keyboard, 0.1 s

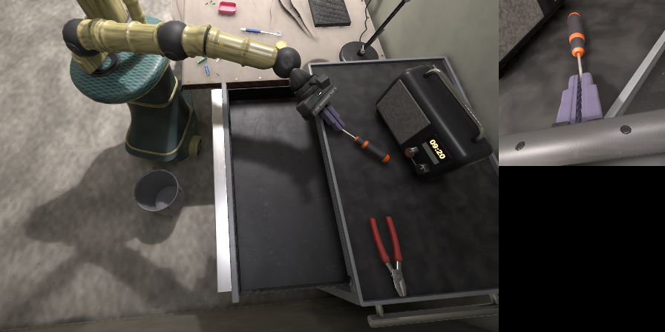R 260 576 345, 69 41 -59, -65 0 -76, 3. Camera 1553, 2 93 36, 100 -2 0

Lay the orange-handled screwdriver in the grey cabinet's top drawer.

> a1 s1 x2
